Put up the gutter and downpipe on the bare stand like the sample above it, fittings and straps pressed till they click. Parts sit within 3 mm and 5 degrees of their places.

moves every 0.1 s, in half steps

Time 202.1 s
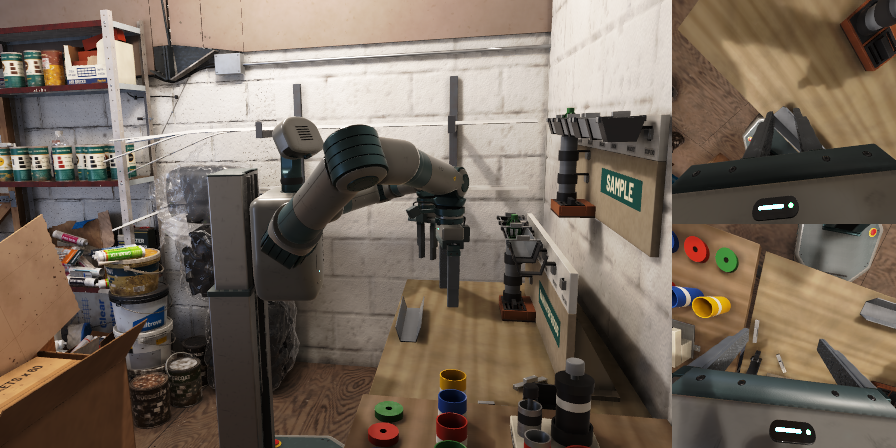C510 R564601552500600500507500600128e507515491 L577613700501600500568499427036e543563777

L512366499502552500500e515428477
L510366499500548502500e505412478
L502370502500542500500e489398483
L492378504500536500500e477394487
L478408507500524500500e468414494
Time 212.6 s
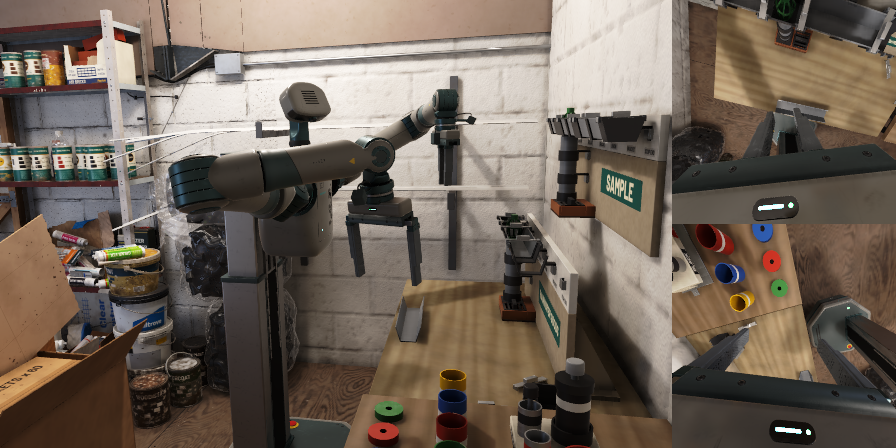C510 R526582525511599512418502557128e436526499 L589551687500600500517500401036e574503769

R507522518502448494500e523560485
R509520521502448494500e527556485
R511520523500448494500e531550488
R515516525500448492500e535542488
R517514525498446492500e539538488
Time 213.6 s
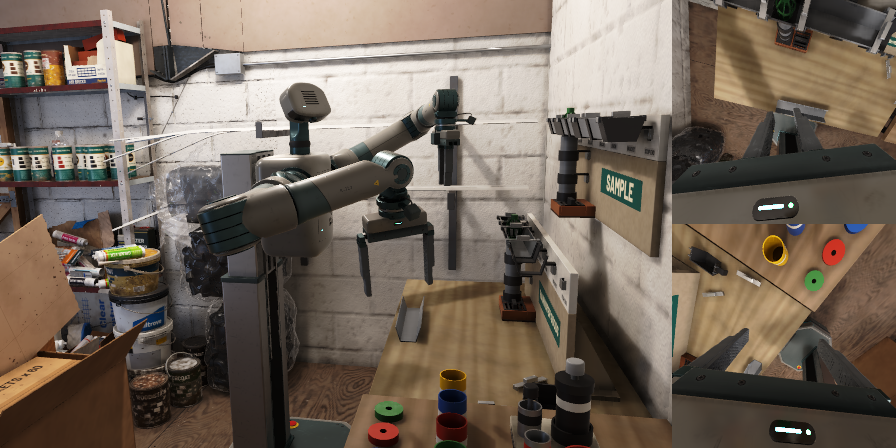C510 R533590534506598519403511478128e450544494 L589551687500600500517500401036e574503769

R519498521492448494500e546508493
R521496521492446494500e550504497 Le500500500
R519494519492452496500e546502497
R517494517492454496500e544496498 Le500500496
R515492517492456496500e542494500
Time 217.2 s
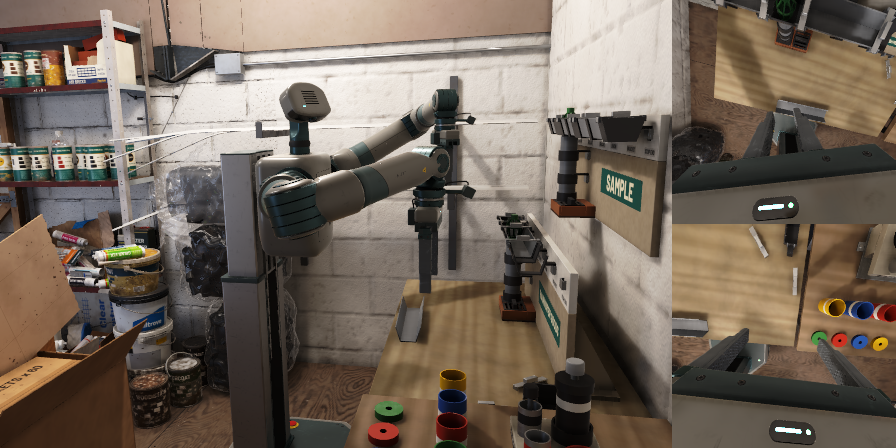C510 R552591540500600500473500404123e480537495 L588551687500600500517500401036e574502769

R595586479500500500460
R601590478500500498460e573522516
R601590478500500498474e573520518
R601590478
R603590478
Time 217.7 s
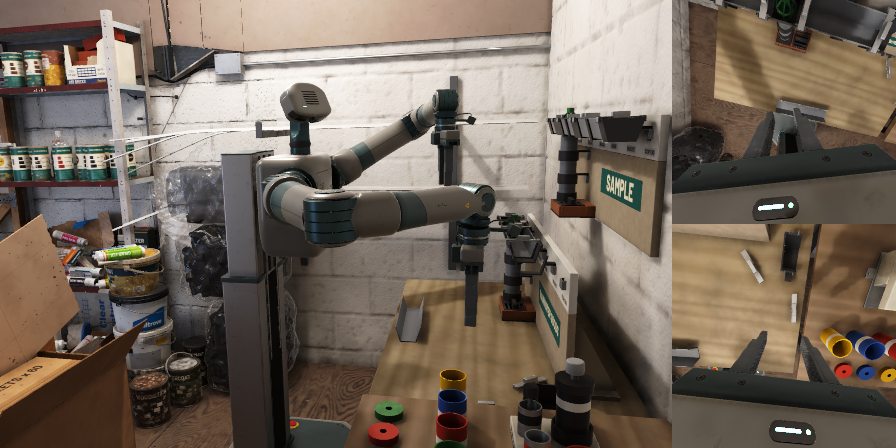C510 R573609535499600501473501404062e496542498 L589551687500600500517500401036e574502769

R603592478
R601590480
R597590479
R593588479
R589584481
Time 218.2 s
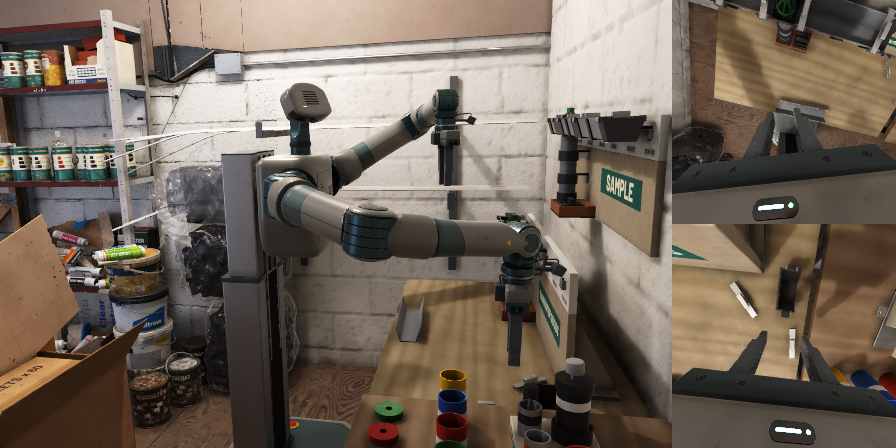C510 R597633529499600501473501404062e514552506 L589551687500600500517500401036e574502769

R573568484
R555552489e556522537
R532528494e535512524
hold
hold
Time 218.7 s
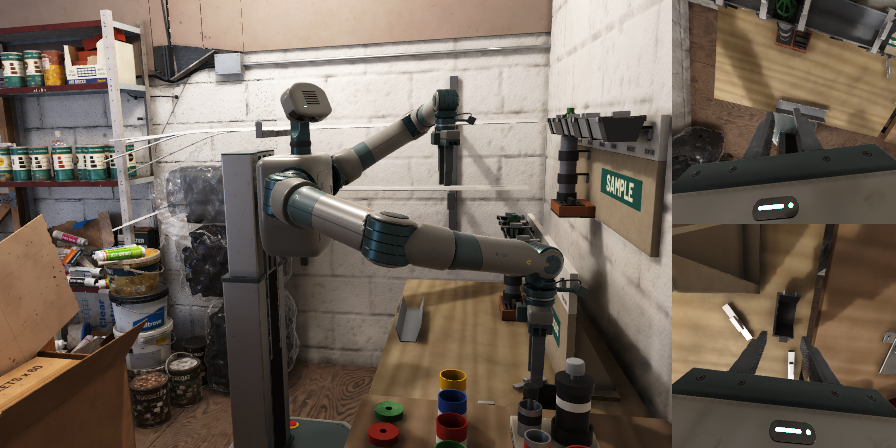C510 R607642527499600501473500404062e524557512 L589551687500600500517500401036e574502769

hold
hold
R502522502
R504546502498498500500
R504566504
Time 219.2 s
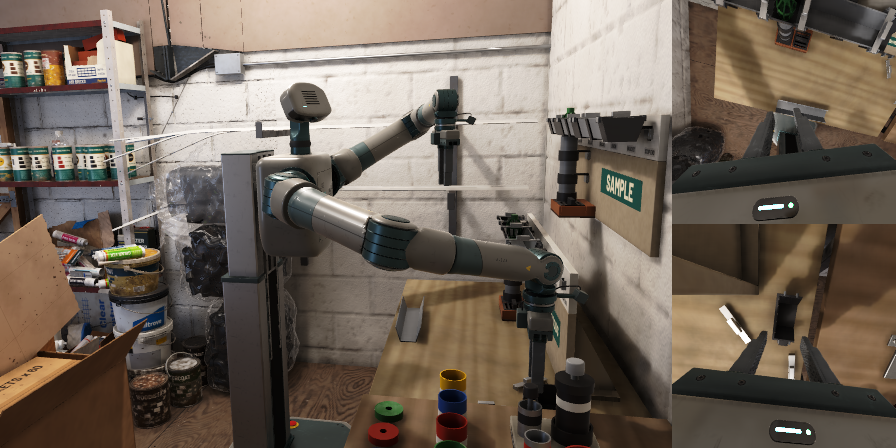C510 R607647527500600500473500404062e525559513 L589551687500600500517500401036e574502769

R502568504
R500558502
R498544502500500498500
R498524502
hold
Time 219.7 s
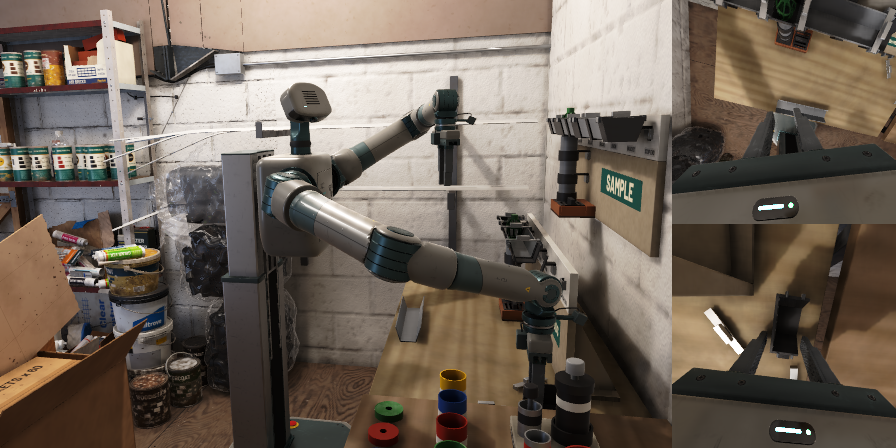C510 R608658528500600500474500404062e526565516 L589551687500600500517500401036e574502769

R500500502
R498498502500500500473
hold
R498498500
hold
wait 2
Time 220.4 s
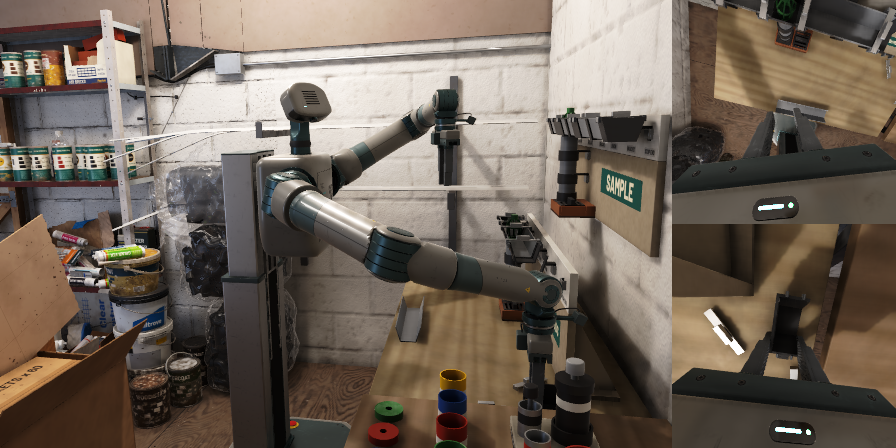C510 R608658528500600500474500404043e526565516 L589551687500600500517500401036e574502769

R496472502500504500500
R492442504500514500500e495470490
R478410507500542500500e479452477
R461396510500574500500e464448468
R451396511500596500500e456452466
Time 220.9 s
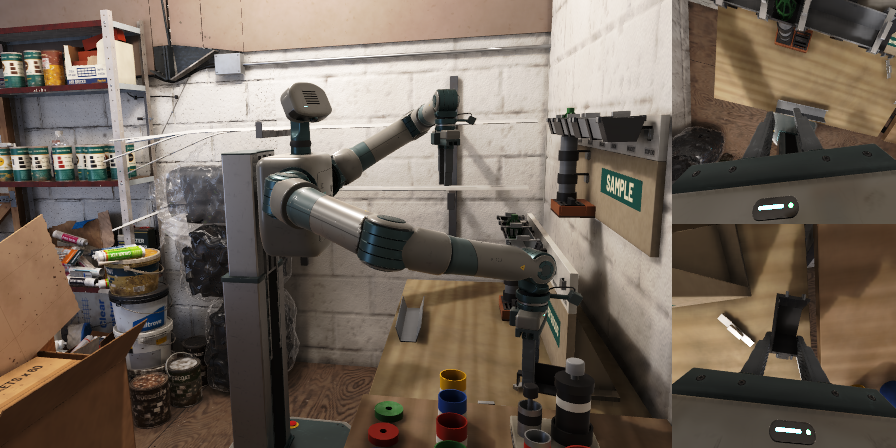C510 R603643529501600499446500416043e522558511 L589551687500600500517500401036e574502769

R449406513502604500500e463462472
R459414516502606502500e471468480
R469418518502608502500e481468487
R485420523500608502500e500468498
R497422524500608502500e512468505
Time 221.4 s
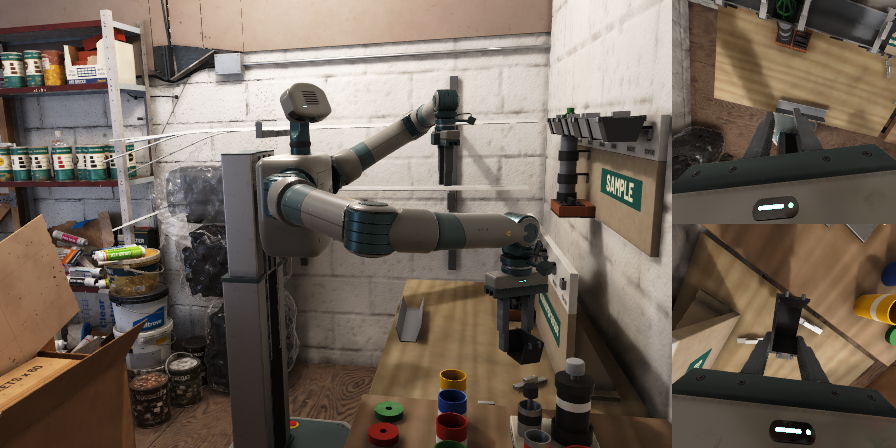C510 R596624532500600500401500484043e515550506 L589551687500600500517500401036e574503769

R509424527500606500500
R516428529500608500500
R526430529500608500500
R532432532500608500500e543472526
R536434532500606500500e546466531
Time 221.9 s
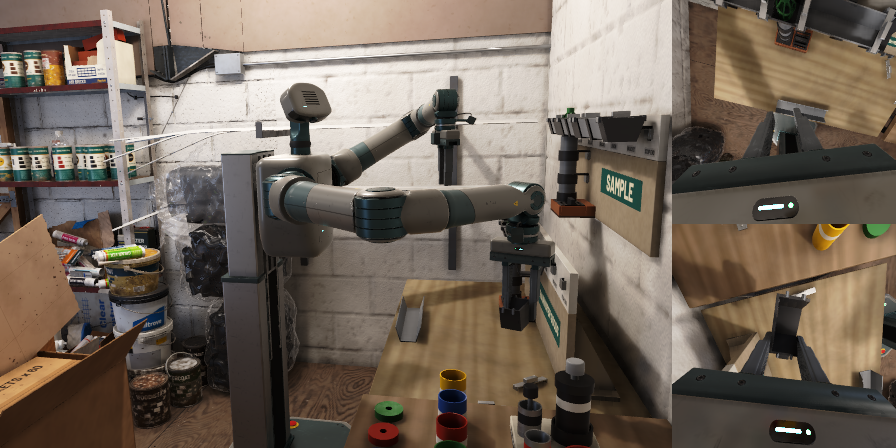C510 R602608539500600500422500563043e520543509 L589551687500600500517500401036e574502769

R540434534500606500500
R546434535500608500500
R552430537500606500500
R558428541500602500500
R562432543500596500500e563462560
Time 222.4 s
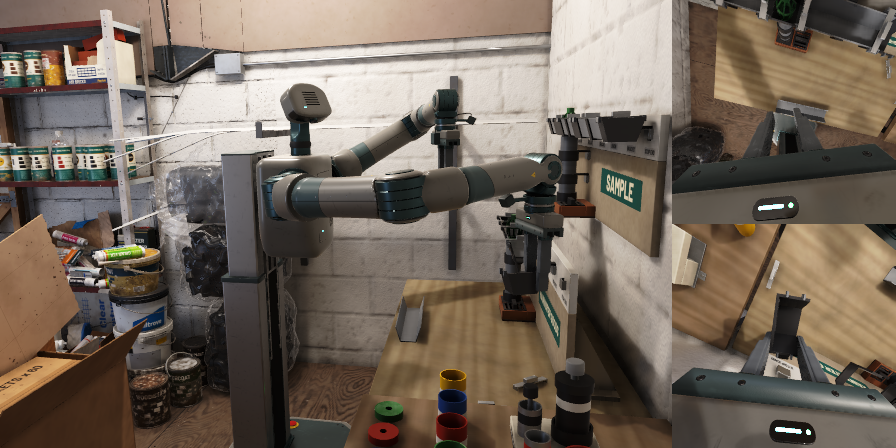C510 R614594547500600500493500600043e532536518 L589551687500600500517500401036e574503769

R556452541500572498500
R542476532498546500500
R523494519500522500500
hold
R500498500500502498500
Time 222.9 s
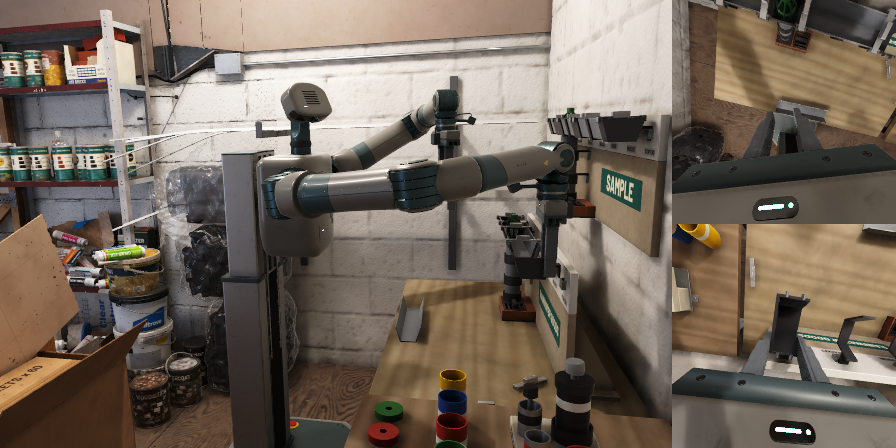C510 R621589552500600500522500598043e540532526 L589552687500600500517500401036e574502769

R498498500
hold
hold
hold
hold
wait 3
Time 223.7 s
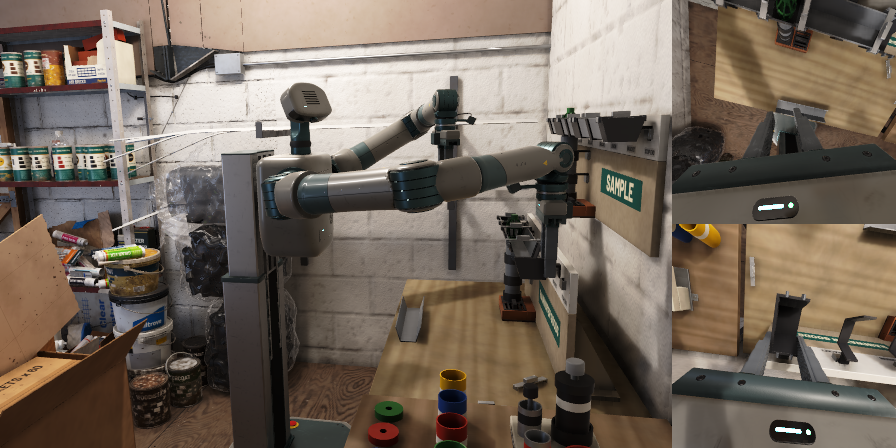C510 R621589552500600500522500598043e540532526 L589551687500600500517500401036e574502769

R496498500
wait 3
R506498498
R512498497500498498500
R514504497
R510510499
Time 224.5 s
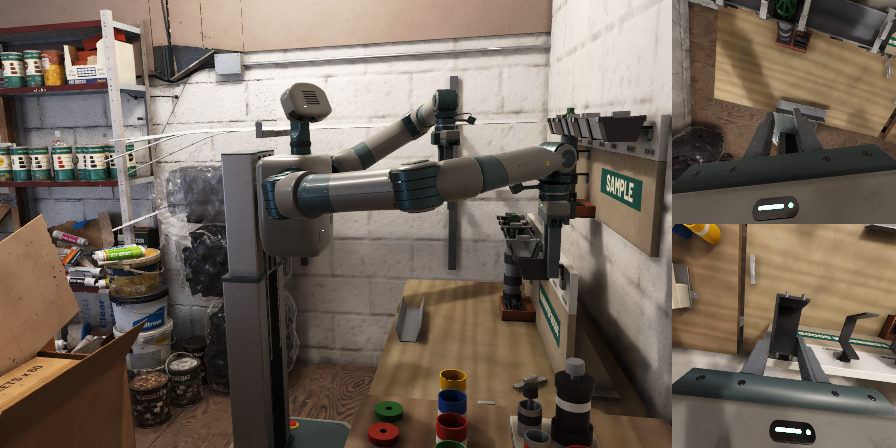C510 R623590551501600500521500598043e541532527 L589551687500600500517500401036e574502769

R504518500
R500524500
R498528500
R496528500
R498530500500500498500
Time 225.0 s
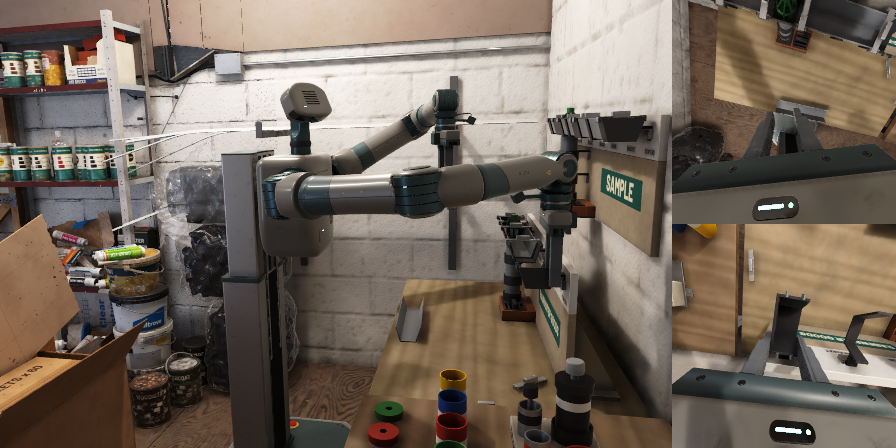C510 R624595551501600500521500598043e541535527 L589551687500600500517500401036e574502769

R498532500
R498538502498500496500
R498548502
R496548502
hold
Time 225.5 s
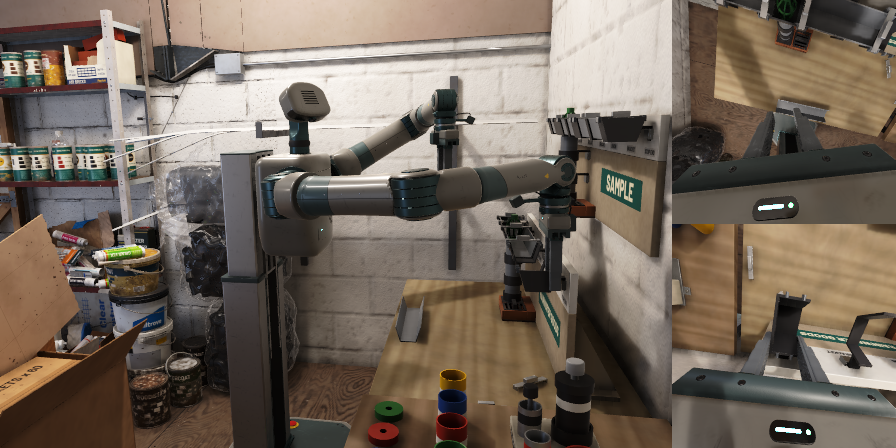C510 R624597551503600499521500598043e541537526 L588551688500600500517500401036e574502769

hold
R496522500e500502500
R496502500500500502513
R496498500
hold
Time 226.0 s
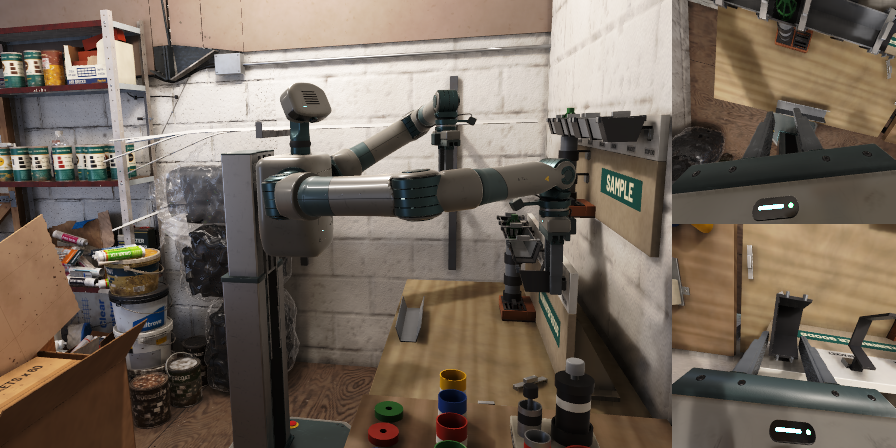C510 R624598551503600499521500598056e541536526 L589552687500600500517500401036e574503769

hold
R494488502
R496472502
R498452502
R498430502
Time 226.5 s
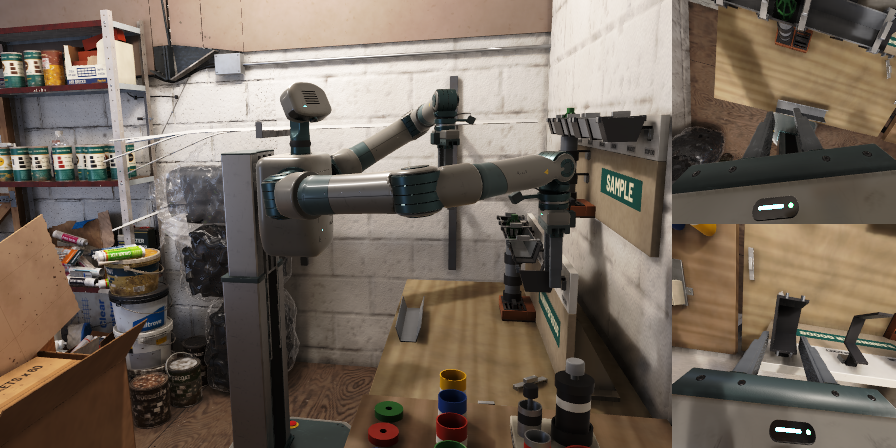C510 R624593551503600499521500598056e540534526 L589551687500600500517500401036e574502769

R490420503
R457426510500492500500
R421444518500484500500e454476461
R391468524500474500500e437488444
R374488531500468502538e431498442
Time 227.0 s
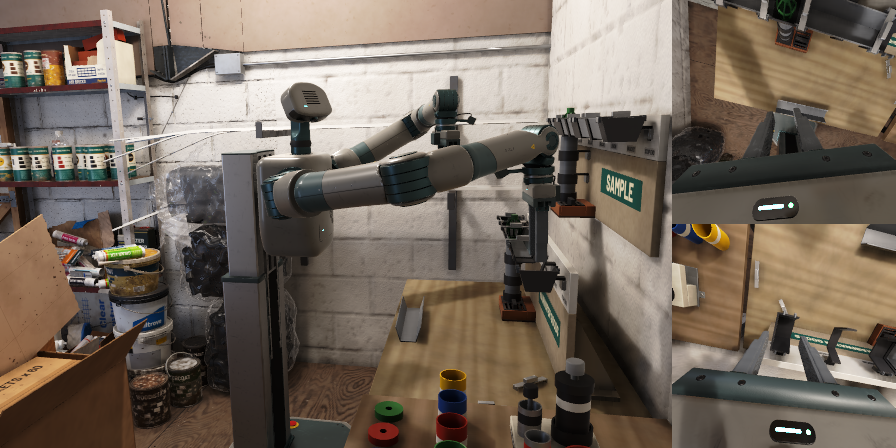C510 R613579554504600499513500599056e533527520 L589551687500600500517500401036e574502769

R375508545500464502500e441510451
R383524560500460502500e454514463
R396540578500454504500
R407554591500450504500
R420564602500448504500
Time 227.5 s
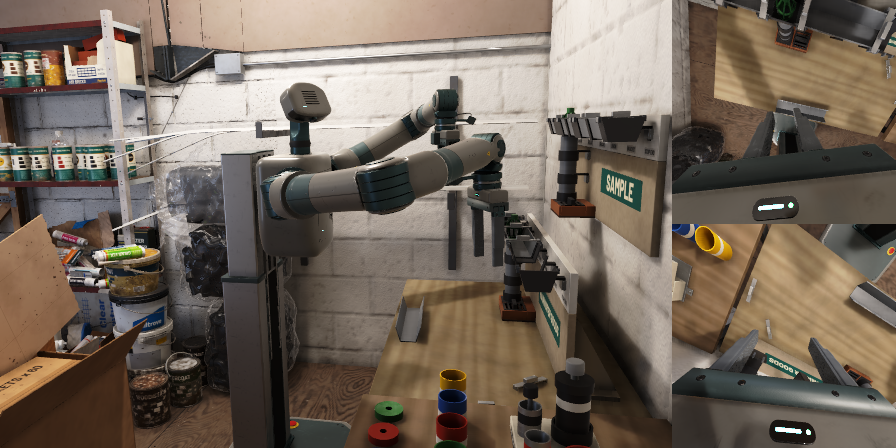C510 R590584565503600499484502599094e523530512 L588551687500600500517500401036e574502769

R430570606500446504500
R438574611500444504500
R442578613502442504500
R446578611502442502500e556540541
R446576611502442502500e559538547
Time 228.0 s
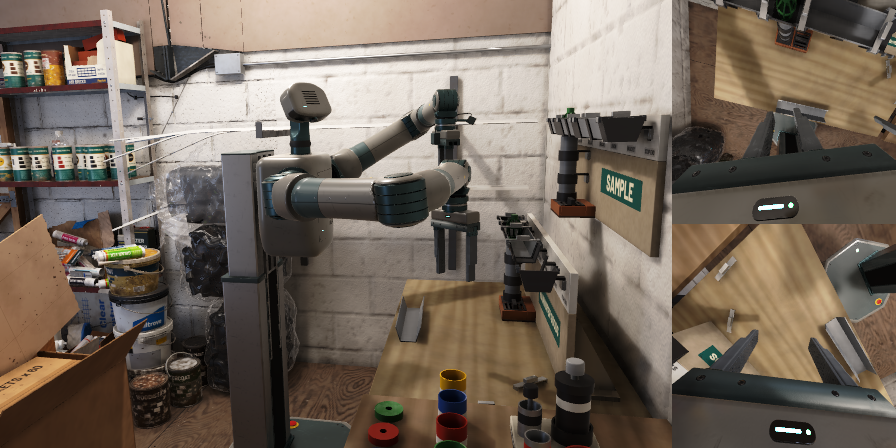C510 R575602592501600499441502580094e532538518 L589551687500600500517500401036e574502769

R446576611502444502500
R446576611500446502500
R448576611502448502500
R448576609502450500500
R448578609502454500500
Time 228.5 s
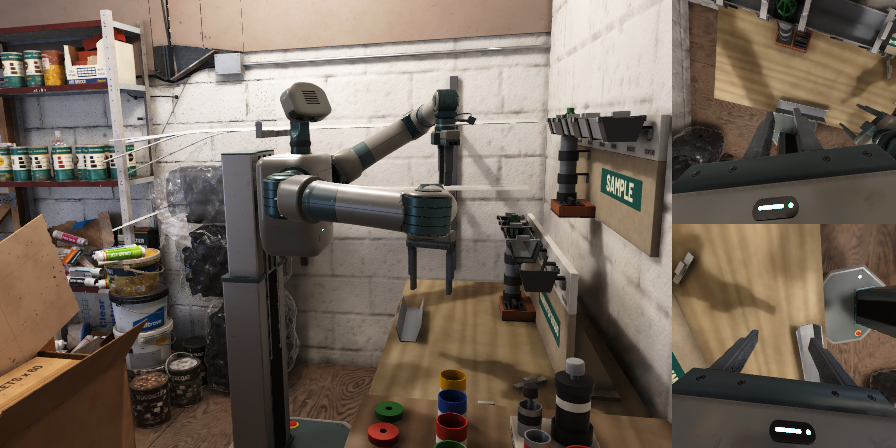C510 R563620617500600500413501549094e548549534 L589552687500600500517500401036e574502769

R448580607500456500500
R450582603500462502500
R455582594502468500500
R466574568502478500500
R478560541502486500500
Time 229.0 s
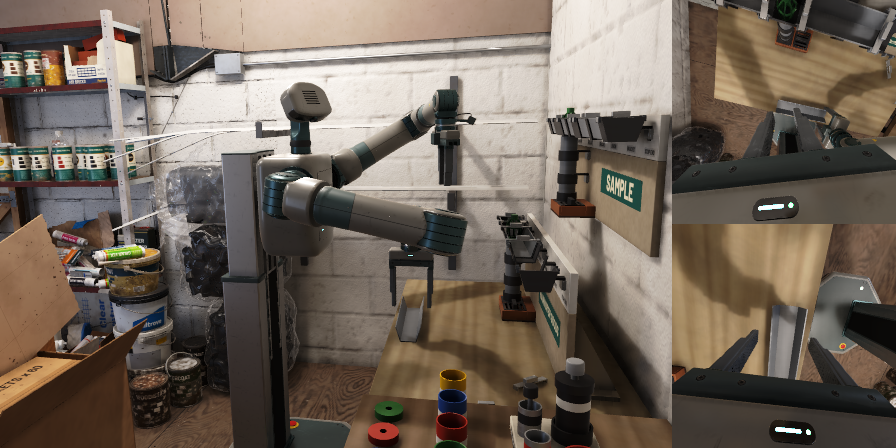C510 R553639639500600499402500522094e559564555 L589552688500600500517500401036e574502769

R489536519
R494516506
hold
hold
hold
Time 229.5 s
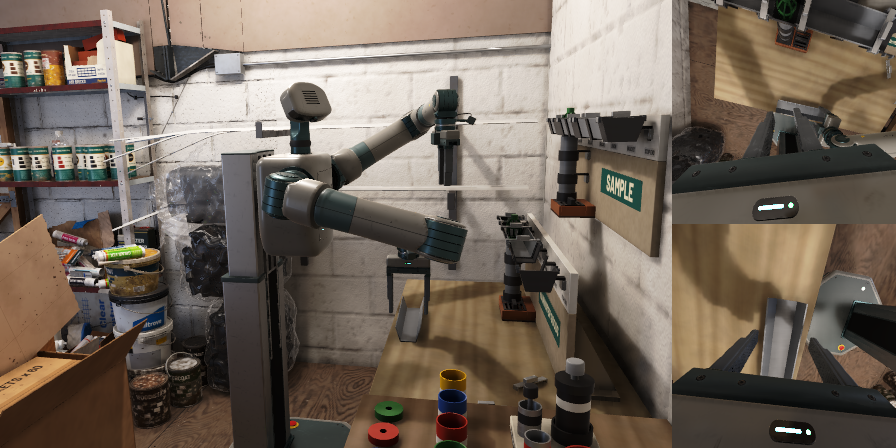C510 R552643641500600500402500519094e559568557 L589552688500600500517500401036e574502769

hold
hold
R500498498
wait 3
R500516498e500502502
R502532498e496516500
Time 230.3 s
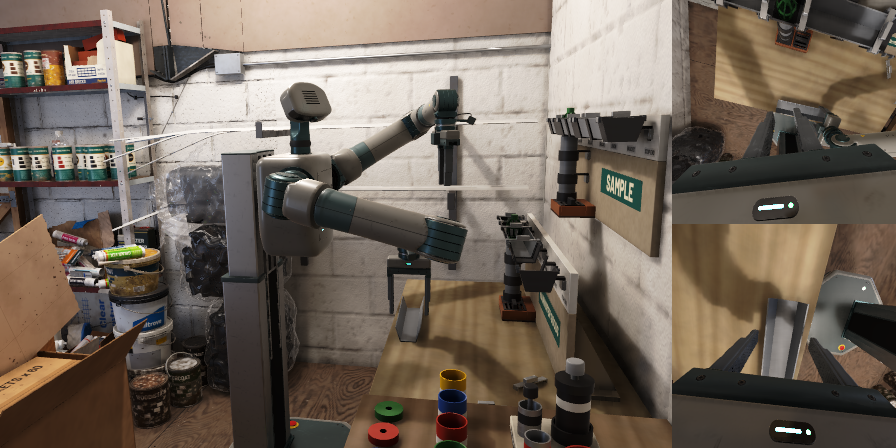C510 R552645641500600500402500519094e559568557 L589552688500600500517500401036e574502769

R502542498e494524500
R500540498
R498536498
R498530498
R498518498
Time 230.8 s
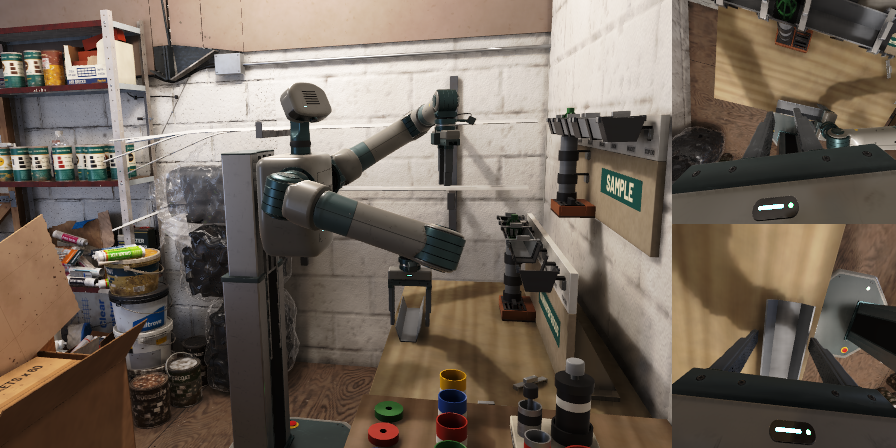C510 R553653641500600500402500519094e558573557 L589552688500600500517500401036e574502769

hold
hold
R498498500500500498476
hold
hold
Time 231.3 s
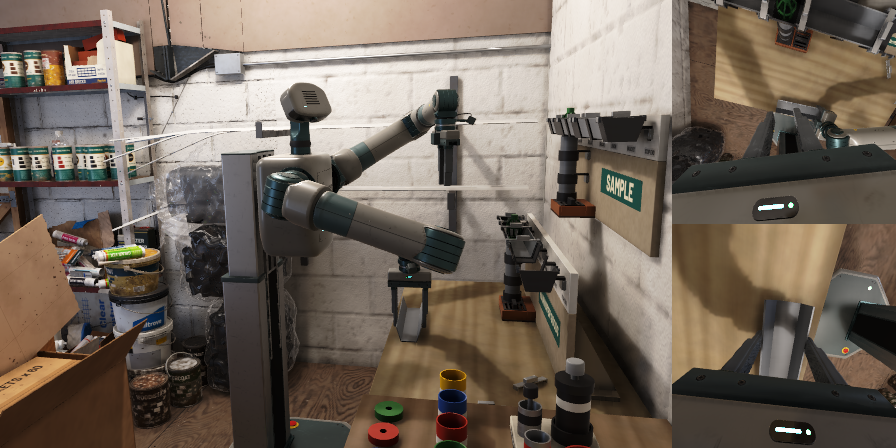C510 R553654641500600500402500519075e558574557 L589552688500600500517500401036e574502769

hold
hold
R498498500500500500494
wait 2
R500472496
R505444488
R518412467
R531398444
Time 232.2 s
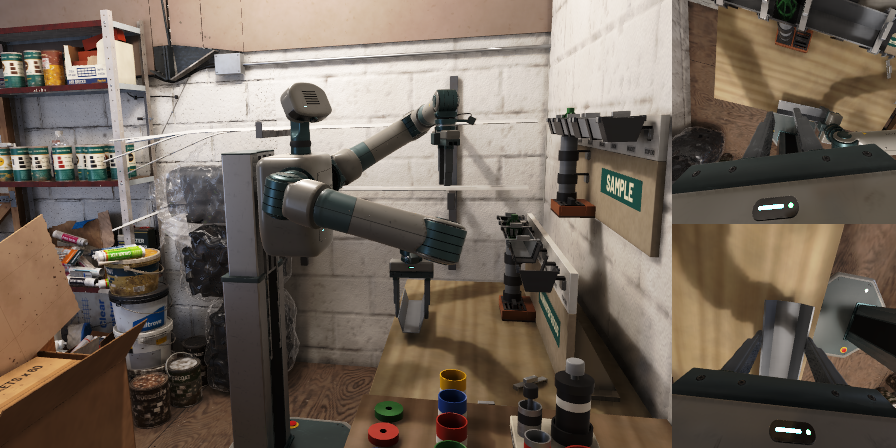C510 R555644638500600500402500519075e558568555 L589552688500600500517500401036e574502769

R540390426
R545390416
R549392413
R551394413500502500500
R551394413
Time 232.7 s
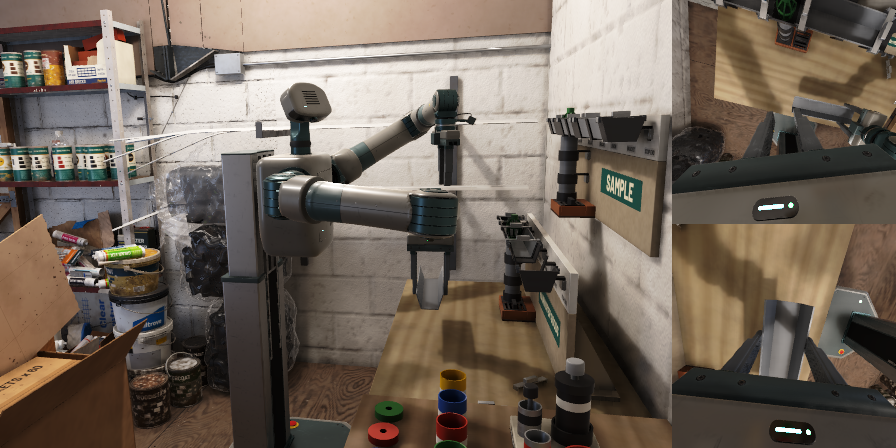C510 R566619619500600500402500520075e551549537 L589552687500600500517500401036e574502769

R551394413
R551394411e447434441
R551396411500502498500e449440449
R551396411e452444457
R551396413e458452466
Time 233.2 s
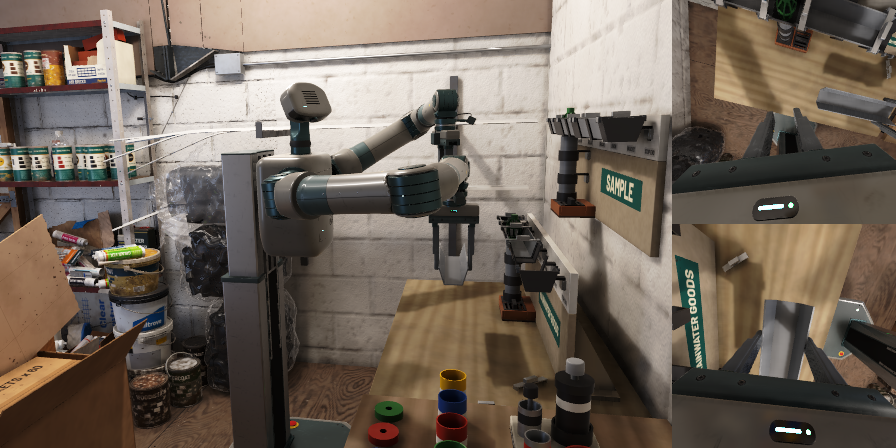C510 R578596599500600500402500520075e539534524 L589551687500600500517500401036e574502769

R551396413500502500500e463454474
R553398413e469458480
R563404411e480464491
R575416412498502498500e490466499
R589438417
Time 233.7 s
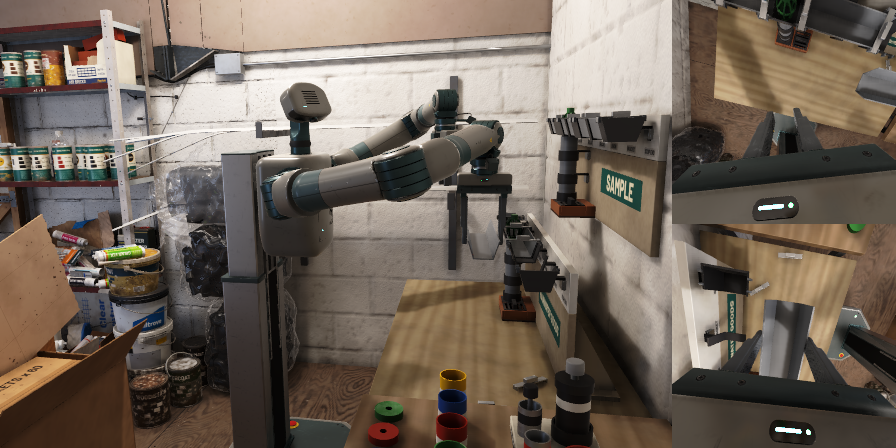C510 R590577581499600501402499521075e532525520 L589551687500600500517500401036e574502769

R602460423
R608488438
R605510452500502498500
R588526469
R567528480
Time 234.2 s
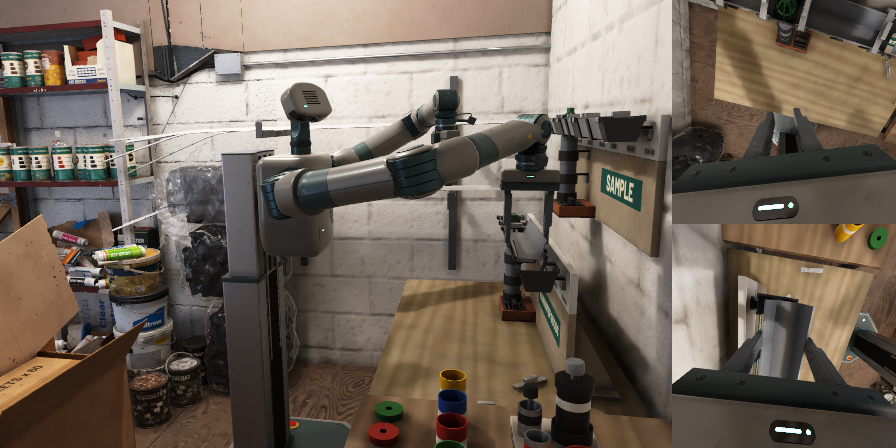C510 R615575566499600501403499522075e540525527 L589552687500600500517500401036e574502769

R538520492
R516508497
hold
hold
hold
hold
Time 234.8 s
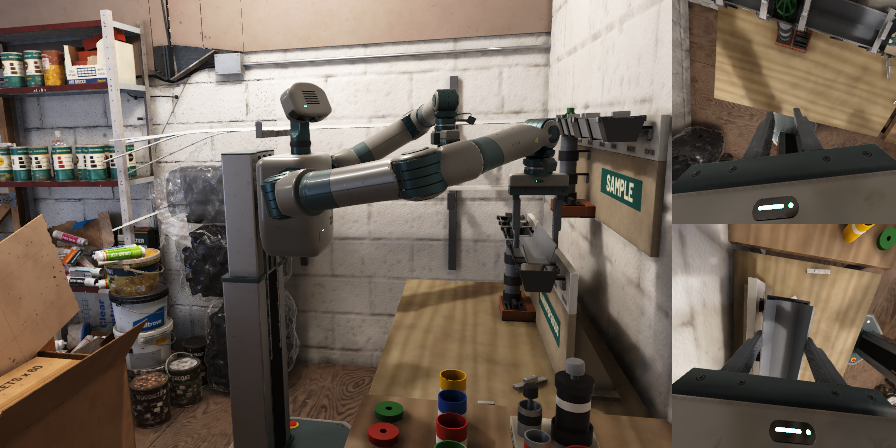C510 R618577565500600500403500523075e542526530 L589551687500600500517500401036e574502769

hold
R498498504
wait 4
R498496502
hold
hold
hold
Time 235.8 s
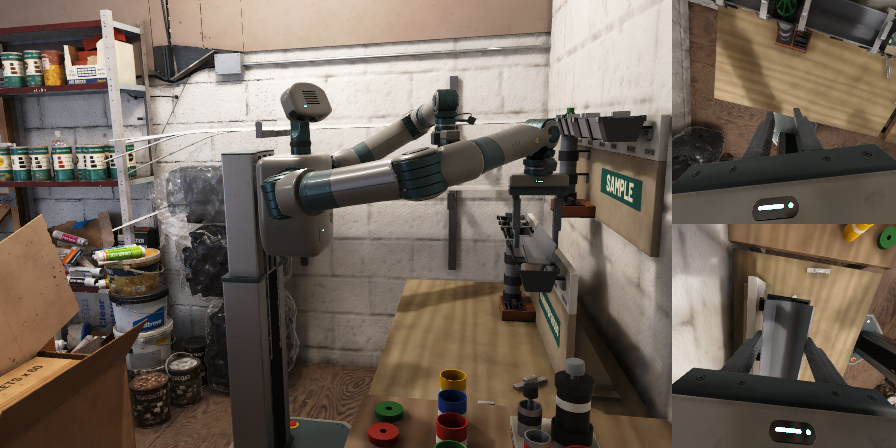C510 R618577566500600500403500523075e543526530 L589552687500600500517500401036e574502769

hold
R496496500
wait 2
R496506502
R498516502502502500500e500506500
R498528500
R498534500
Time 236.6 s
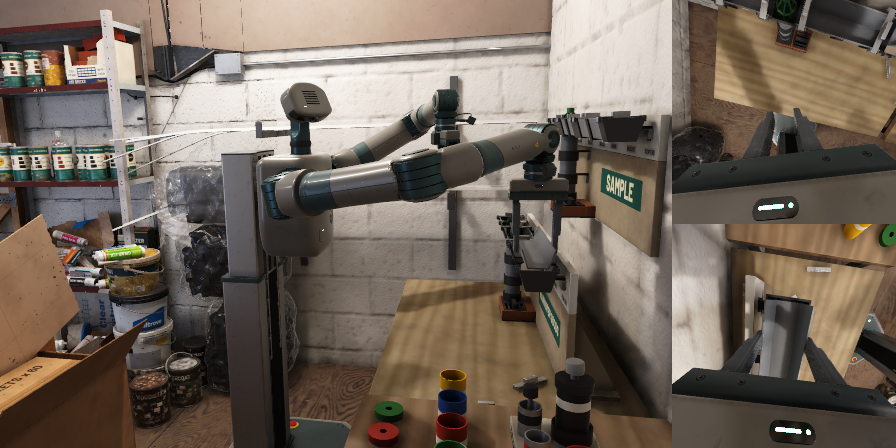C510 R618579566500600500403500523075e542527530 L589552687500600500517500401036e574502769

R496538498
R496540496
R496532496
R496526498
R498520500
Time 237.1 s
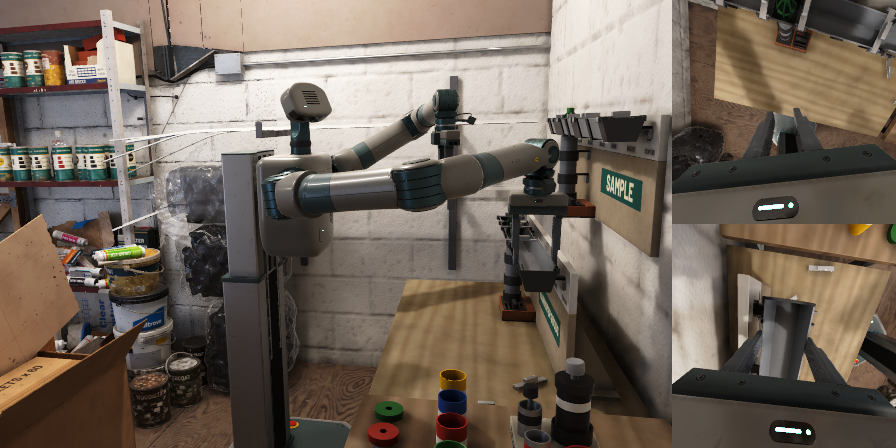C510 R618588565499600500403499523075e542532528 L589551687500600500517500401036e574502769

R498518502
R498518502
R496516500
R496510500
hold
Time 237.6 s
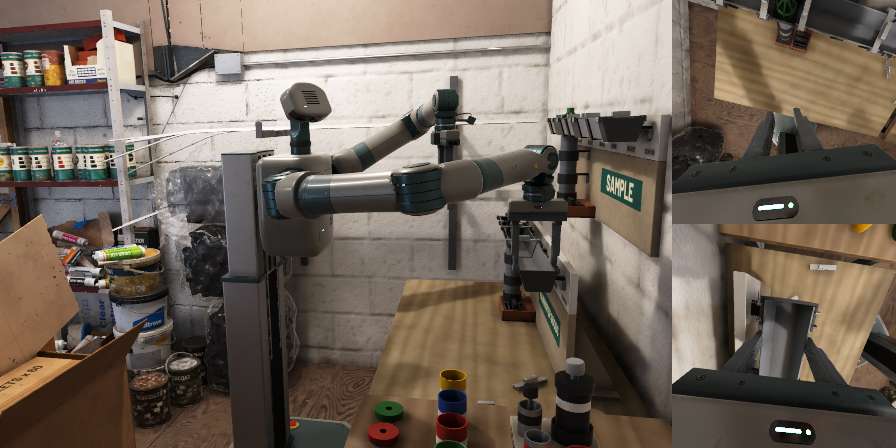C510 R618592565500600500403500523075e542534527 L588551687500600500517500401036e574502769

hold
hold
R496500500
R496498500500500500513
hold
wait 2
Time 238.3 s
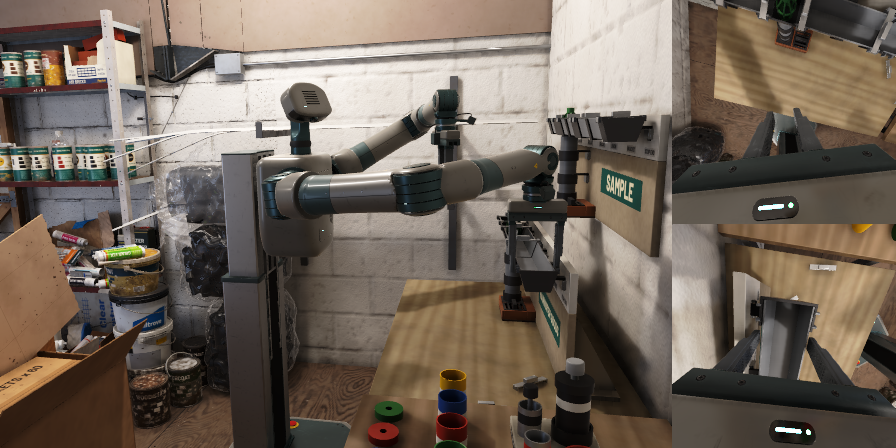C510 R618592565500600500403500523088e542534527 L589552687500600500517500401036e574502769

R496492502
R498474502
R494454498
R481444483e488470493
R460450466498500500500
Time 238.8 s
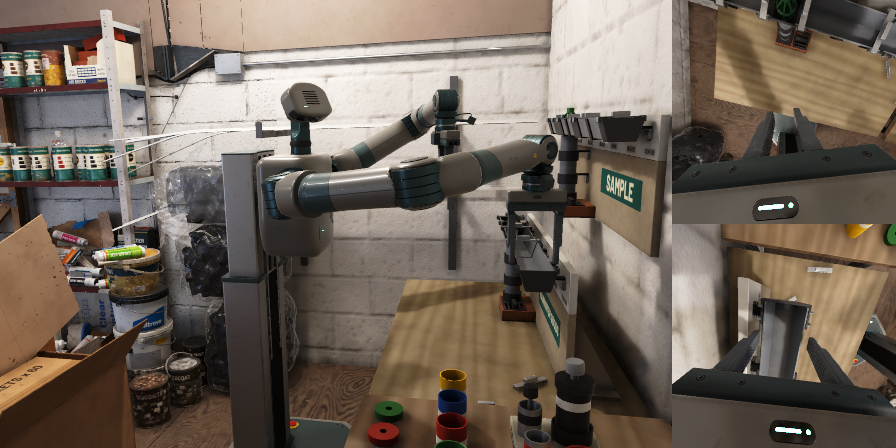C510 R616584564500600500403500523088e541531527 L589552687500600500517500401036e574502769

R441466447498498500500
R427484436496498500465
R422496430496498502500
R422504428494498502500
R418512425494496502500
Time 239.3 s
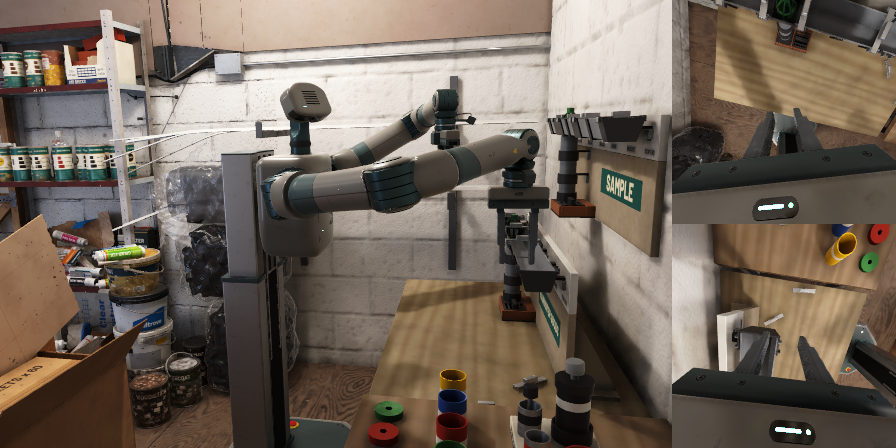C510 R600582549500600497402501522053e527530515 L589551687500600500517500401036e574502769

R416522423494496502500e419512445
R412544421492496502500
R414568421490496503500
R428600432490494503500
R445618449490494503500
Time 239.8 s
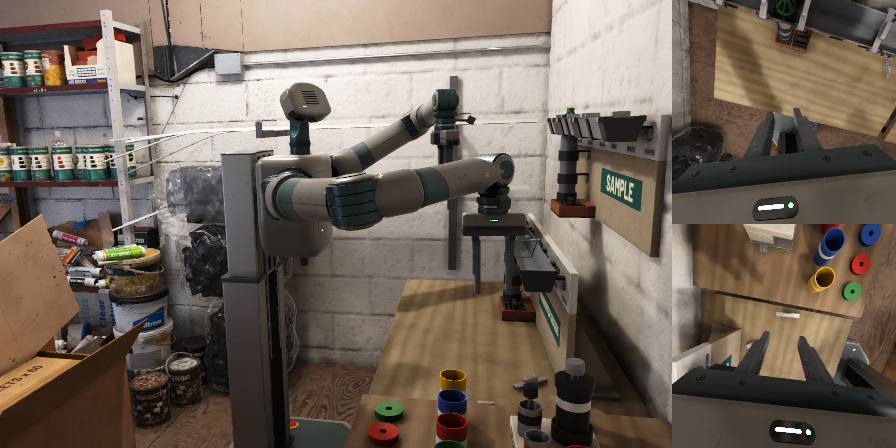C510 R583597531499600490402501518053e507536503 L588551687500600500517500401036e574502769

R466634468490494503500
R481640481490496501500e494550496
R491642489492496502500e506552502
R494640494492496502500e516548507
R496638498492496502500
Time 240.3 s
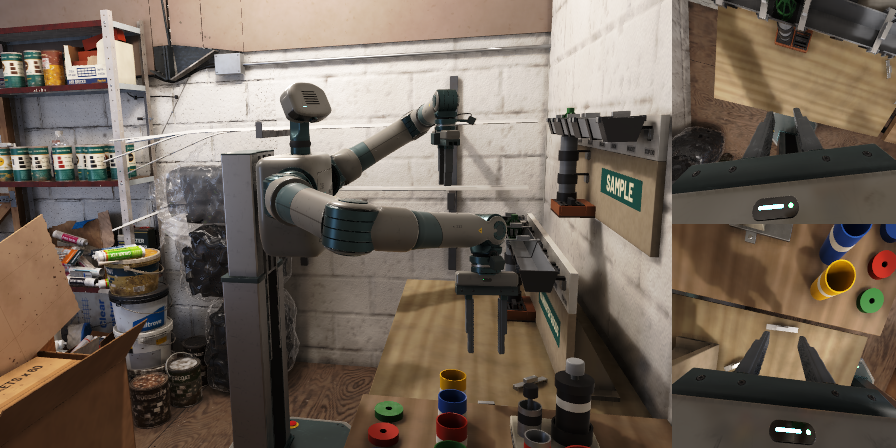C510 R579629527497599483401500514053e505548501 L589552687500600500517500401036e574502769

R498630498494496500500
R498610498496498500500
R498582498
R500546500
hold
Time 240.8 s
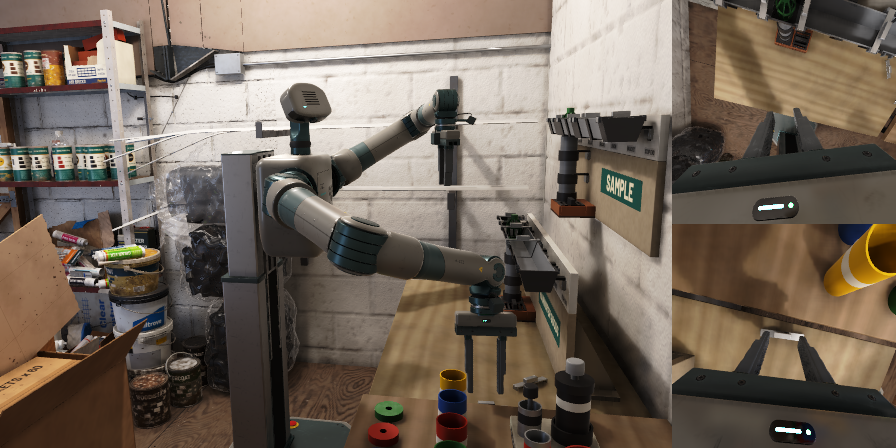C510 R579650527497598481401499513053e508557503 L589551687500600500517500401036e574502769

hold
R498496502
hold
R500500500
R502512498498498500500
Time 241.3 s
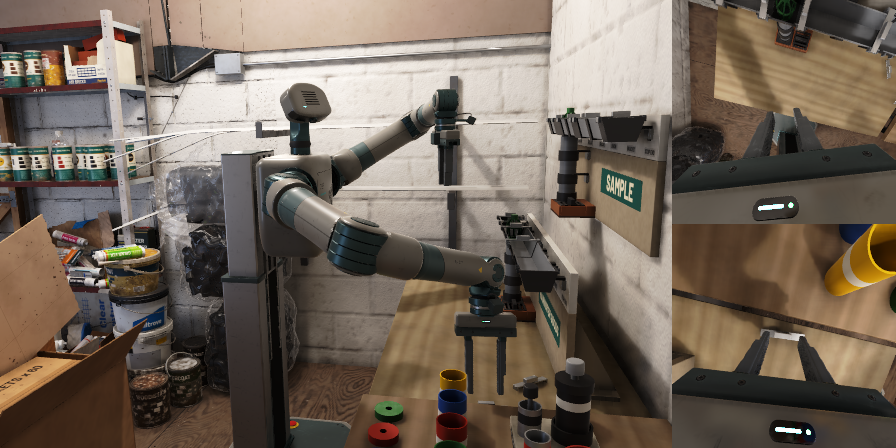C510 R579650527497598481401500513053e508558503 L589551687500600500517500401036e574502769

R504526496
R502534496
R500534496
R500522498500498498500
hold
